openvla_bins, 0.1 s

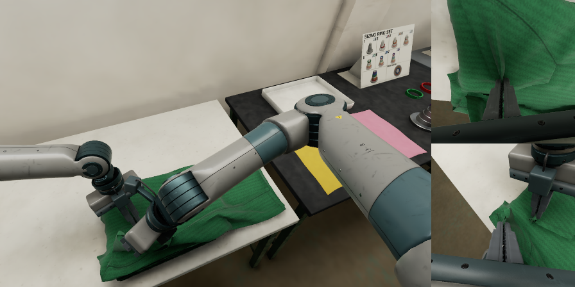R -209 245 520, -59 58 56, 41 -38 83, 3. L -242 240 648, 15 78 60, 76 -48 44, 4. Base. Head 0 48. Camera 736, 0 -67 -75

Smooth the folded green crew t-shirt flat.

128 128 128 128 128 128 2 129 129 127 128 126 125 8 128 128 128 128 128
